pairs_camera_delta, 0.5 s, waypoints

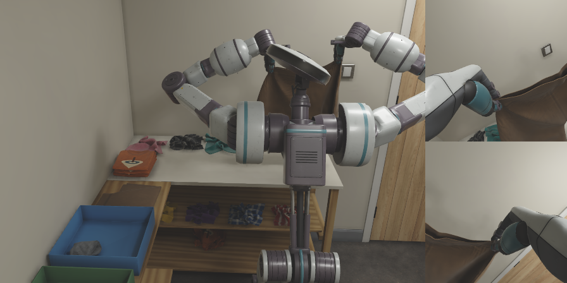R 616 -404 1932, 5 65 76, 4 -76 65, 0, tips 21 49 154, 29 68 155, 5 62 154. L 291 -368 1962, 14 70 70, -8 71 -70, 0, tips 22 -46 154, 31 -63 155, 4 -58 154. Base. Camera 1815, 0 -91 -41

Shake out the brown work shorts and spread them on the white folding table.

R: position x=+12 y=+13 z=+3 rotation rx=-0.5 ry=-1.1 rz=+1.2 grip=+1 thumb thumb_x=+4 thumb_y=+37 thumb_z=-17 index index_x=+0 index_y=-24 index_z=-11 middle middle_x=+1 middle_y=-11 middle_z=-6 | L: position x=+8 y=-22 z=-11 rotation rx=+3.7 ry=-5.7 rz=+2.8 grip=+1 thumb thumb_x=+4 thumb_y=-35 thumb_z=-16 index index_x=-3 index_y=+24 index_z=-11 middle middle_x=+3 middle_y=+8 middle_z=-5
